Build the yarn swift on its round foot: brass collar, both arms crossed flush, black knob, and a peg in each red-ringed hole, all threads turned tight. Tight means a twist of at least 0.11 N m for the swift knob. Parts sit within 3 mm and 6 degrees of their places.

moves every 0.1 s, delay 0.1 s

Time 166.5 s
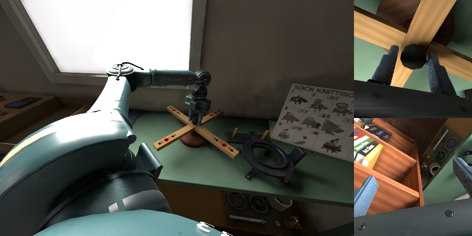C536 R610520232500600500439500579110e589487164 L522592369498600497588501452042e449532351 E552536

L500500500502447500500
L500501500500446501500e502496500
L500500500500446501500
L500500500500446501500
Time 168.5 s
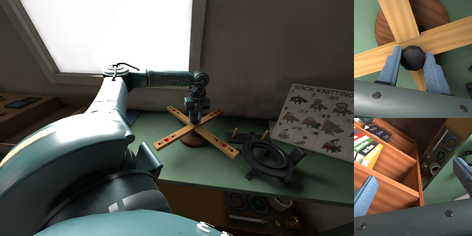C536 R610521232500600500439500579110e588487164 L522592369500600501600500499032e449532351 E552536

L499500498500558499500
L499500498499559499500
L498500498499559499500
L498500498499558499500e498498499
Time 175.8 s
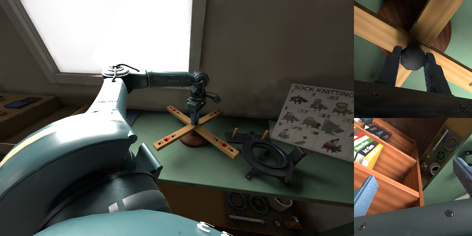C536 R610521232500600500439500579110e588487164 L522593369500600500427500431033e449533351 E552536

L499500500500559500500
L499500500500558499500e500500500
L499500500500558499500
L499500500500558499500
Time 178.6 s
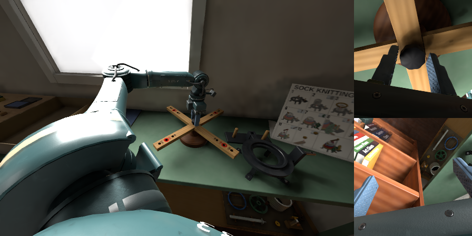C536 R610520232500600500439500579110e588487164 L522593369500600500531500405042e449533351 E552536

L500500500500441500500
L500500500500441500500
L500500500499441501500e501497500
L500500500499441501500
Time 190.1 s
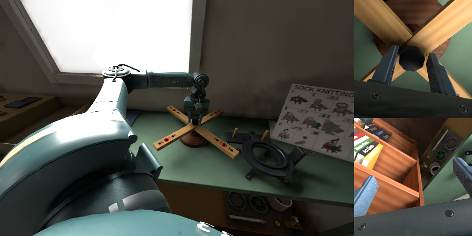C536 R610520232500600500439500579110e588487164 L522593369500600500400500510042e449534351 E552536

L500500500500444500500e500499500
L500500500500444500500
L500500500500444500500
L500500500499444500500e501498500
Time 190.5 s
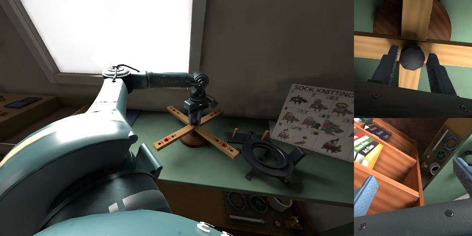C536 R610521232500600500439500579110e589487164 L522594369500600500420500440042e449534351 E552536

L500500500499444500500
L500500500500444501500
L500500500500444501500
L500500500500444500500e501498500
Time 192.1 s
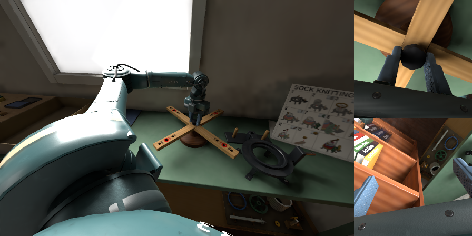C536 R610521232500600500439500579110e589487164 L522594369500600500575500433033e449533351 E552536

L500500500500544500500e501499500
L500500500500553499500
L500500500500553499500
L500500500500553499500
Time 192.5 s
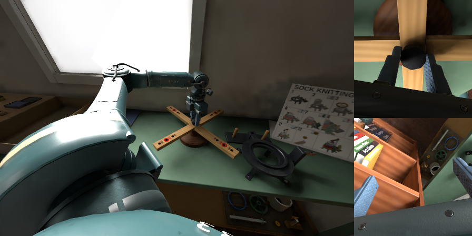C536 R610520232500600500439500579110e589487164 L522593369500600500531500405033e449533351 E552536

L500500499500553499500e501498500
L500500499500553500500
L500500499500553500500
L500500499500553499500
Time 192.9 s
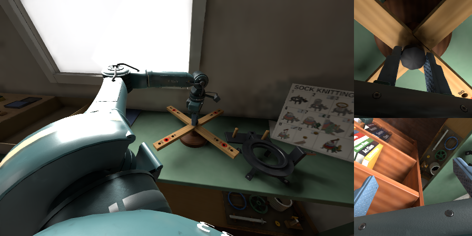C536 R610520232500600500439500579110e588487164 L522593369500600500445500416033e449533351 E552536

L500500498500553499500
L500500498500553500500e500499500
L500500498500553500500
L499500498500553500500
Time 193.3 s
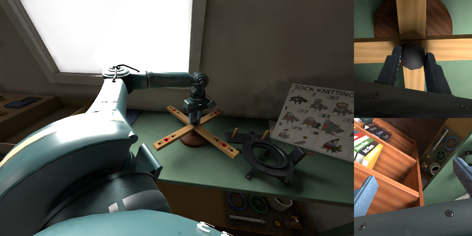C536 R610521232500600500439500579110e589487164 L522594369500600500402500480033e449534351 E552536

L499500498500550500500
L499500500500532500505
hold
L499500500500502500505
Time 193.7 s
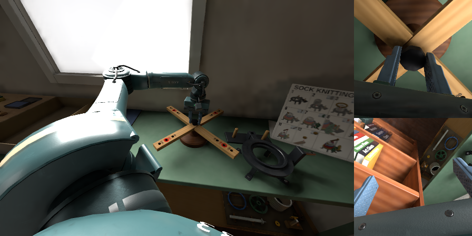C536 R610521232500600500439500579110e589487164 L522594369500600500406500535034e449534351 E552536

hold
hold
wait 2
L499500500500501500511
hold
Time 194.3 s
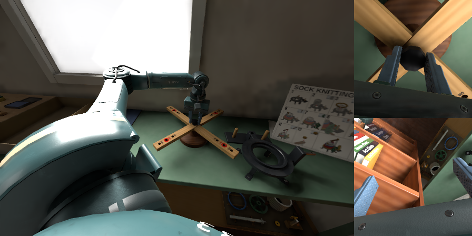C536 R610521232500600500439500579110e589487164 L522594369500600500407500537042e449535351 E552536

hold
hold
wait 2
L500485500
L499472501500500500496e500491499
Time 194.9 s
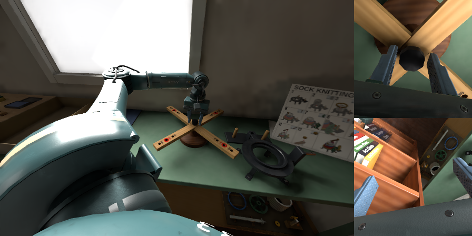C536 R610521232500600500439500579110e589487164 L522593369500600500407500537044e449534351 E552536

L493478502500498500500e492493497
L483492503499496500500
L467499505498491500500
L454498507498486501500
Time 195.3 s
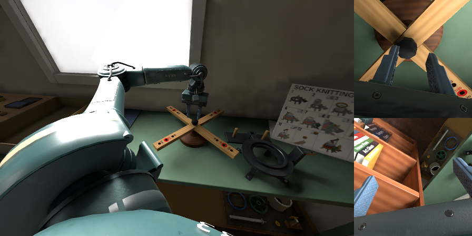C536 R610521232500600500439499579110e588487164 L518585370500600500406500535040e445533350 E552536

L447497507498482501500
L445497508497480501500
L444497508497479501500
L444496508497478500500
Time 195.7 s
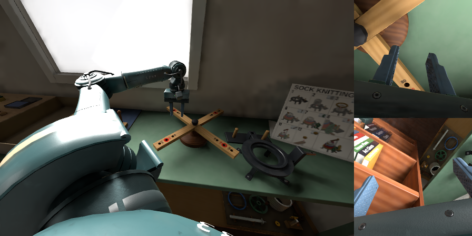C536 R610520232500600500439500579110e589487164 L496584373500600496400500510040e428539343 E552536

L444496508497478500500
L444496509497479500500
L445497509497479500500e479516479
L445497509497479500500e481512479
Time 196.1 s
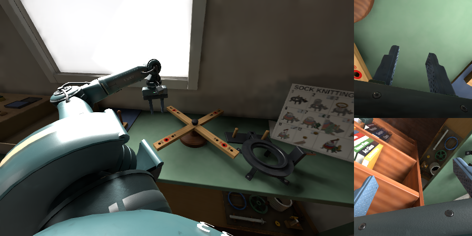C536 R610520232500600500439499579110e589487164 L468582377503600491404501473040e412548330 E552536

L445497509498478500500e482500480
L444497509498478500500e481490478
L444498509498479499500e483484480
L446498509498479498500e486480483
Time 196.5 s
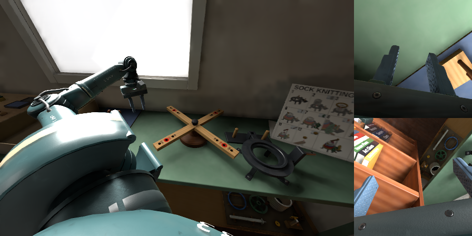C536 R610520232500600500439500579110e589487164 L444581381508599489418500443040e405545321 E552536

Re500500500 L447499509498480499500e490479486
L451501509499483499500e494483490
L464502506499489499500e497488494
L477501504500494500500e499492498
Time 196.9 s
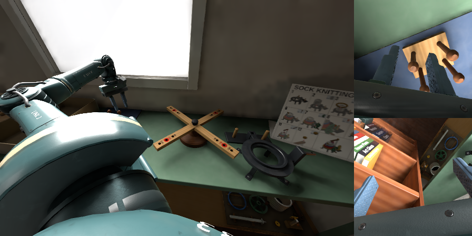C536 R610521232500600500439500579110e589487164 L424581384513599489435500424040e402539317 E552536

L489501502
hold
L500500500500500500500
hold
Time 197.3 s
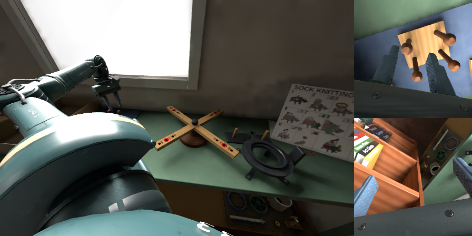C536 R610521232500600500439500579110e589487164 L417582385514598490439500421040e402537317 E552536

L501501500
L503505502
L505510504
L505516504
L503521503
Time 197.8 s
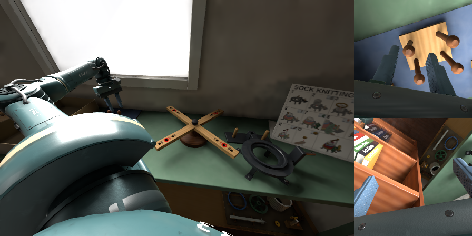C536 R610521232500600500439500579110e589487164 L419585386514598489439500421040e402537318 E552536

L502520501
L501515500
L500507500
L500502500
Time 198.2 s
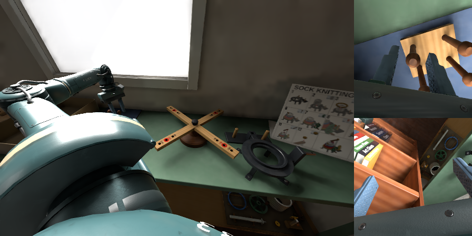C536 R610521232500600500439500579110e589487164 L419592387514598489439500421040e402538318 E552536

hold
L500500500500500500460
hold
hold
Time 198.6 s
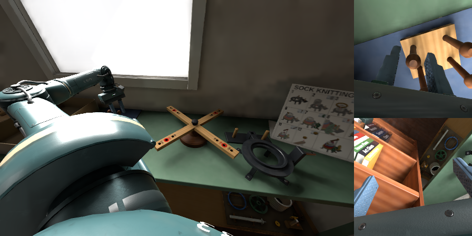C536 R610521232500600500439500579110e589487164 L419593387514598489439500421032e402538318 E552536

hold
hold
hold
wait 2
L500481500
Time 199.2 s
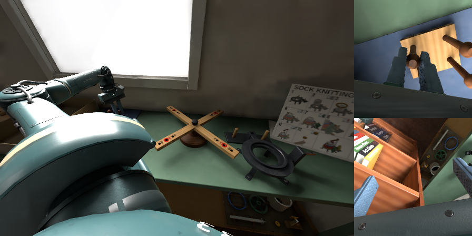C536 R610521232500600500439500579110e589487164 L419592387514598489439500421019e402538318 E552536

L501466500500499500500
L508472500500497500500
L519486502499494500500
L535491503499489500500e505504508
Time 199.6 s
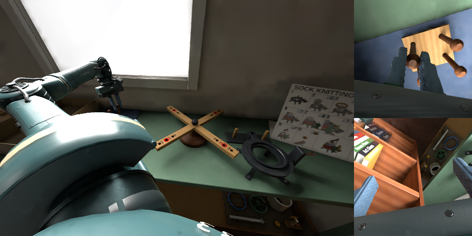C536 R610521232500600500439500579110e589487164 L421583387514598490441501419019e403536318 E552536

L549489504500485500500
L556487504500482500500
L560487505500481500500
L561488505500480500500
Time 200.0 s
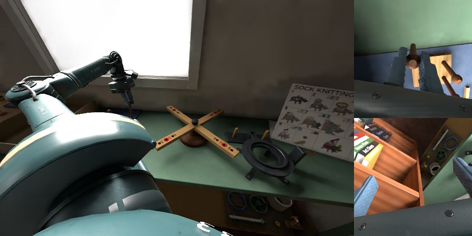C536 R610520232500600500439500579110e588487164 L440577388516598493459500409019e406537323 E552536

L560489505500480499500
L560489505500480499500
L561490505500480500500
L561491505500480500500
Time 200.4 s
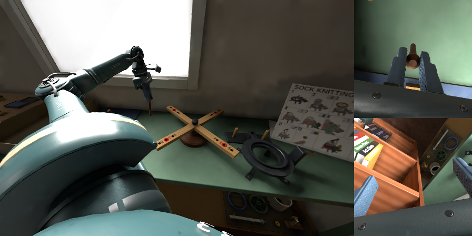C536 R610520232500600500439500579110e589487164 L467572391517598498488500401019e415538333 E552536

L560491505500481500500
L560492505500481500500e541504525
Re501499499 L560493506500480499500e543501523
L560494506500480499500e547501520
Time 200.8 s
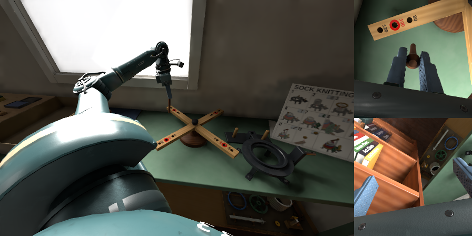C536 R610521232500600500439500579110e589487164 L497569393517599503520500402019e436541347 E552536

Re500502500 L561495505500480500500e550499518
L561497505500480500500
L561497505501481500500
L560500505501482500500
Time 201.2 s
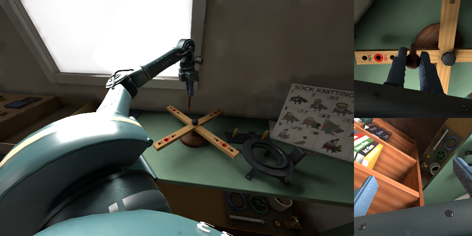C536 R610520232500600500439500579110e589487164 L524566395515599508549499413019e459540353 E552536

L560502505500483500500
L558505505500487499500
L554508505501492499500
L540508504
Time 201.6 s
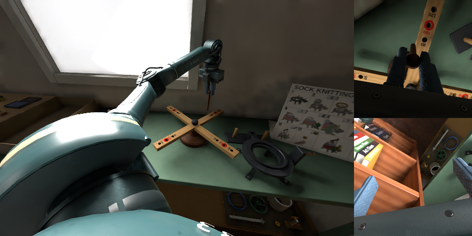C536 R610520232500600500439500579110e589487164 L549568397513599511566499425019e485537352 E552536

L525506503
L510503502
L502501501500500500500
hold
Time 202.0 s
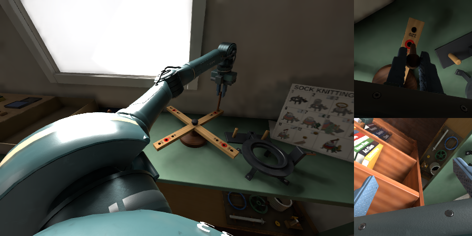C536 R610520232500600500439500579110e589487164 L559570398513598512568500427019e492536349 E552536

L500500500
L500501500501500500500
L497504499504500500500
L494507497507500500500
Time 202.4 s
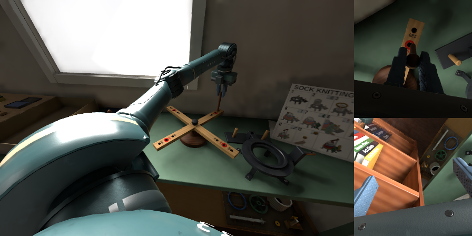C536 R610521232500600500439500579110e589487164 L558570397513598515568502427019e490537350 E552536

L496507498
L499505499
L501506500499500501500
L501508501499500502500
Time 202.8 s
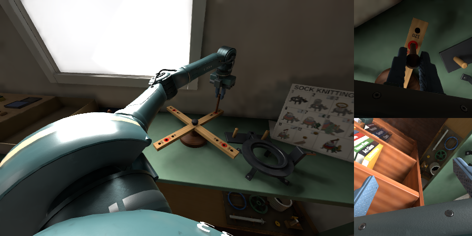C536 R610520232500600500439500579110e589487164 L557572397513597519568505427019e487539351 E552536

L502511501499500503500
L502512501498500503500
L501507501
hold
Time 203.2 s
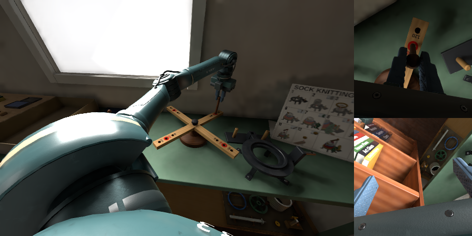C536 R610521232500600500439500579110e589487164 L558577397509598516568506427019e491540350 E552536

hold
L500506501
L500510501
L500510501499500501500
L500508501
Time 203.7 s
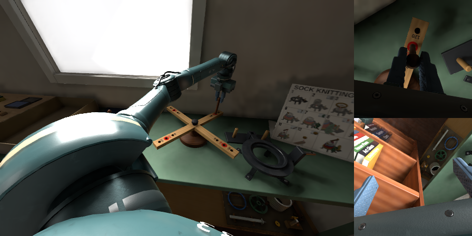C536 R610520232500600500439500579110e589487164 L558579398509598516568506426019e491541350 E552536

L500506501
L500505501500500500500
L498500500501500499500
L497495498503500497500
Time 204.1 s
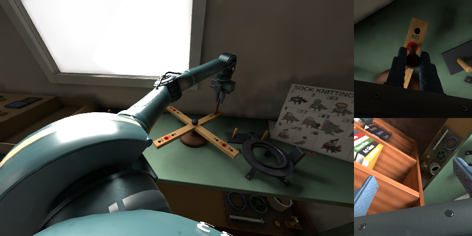C535 R610521232500600500439500579110e589487164 L559579398509598516568506427019e491541350 E552536

L496493498503500496500
L496492497502500497500
L498495498501500498500
hold
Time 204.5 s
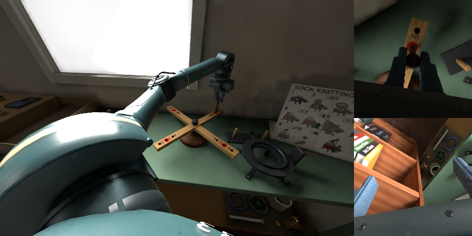C536 R610520232500600500439500579110e589487164 L557576397514597520568505427019e484542352 E552536

hold
hold
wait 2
L501499500
hold
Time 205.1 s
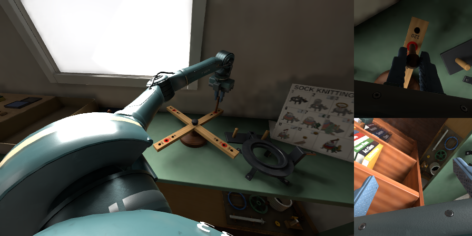C536 R610520232500600500439500579110e589487164 L557576396514597520568505427019e485541352 E552536

hold
hold
L501502501500500501500
L501504501499500502521
L501503501
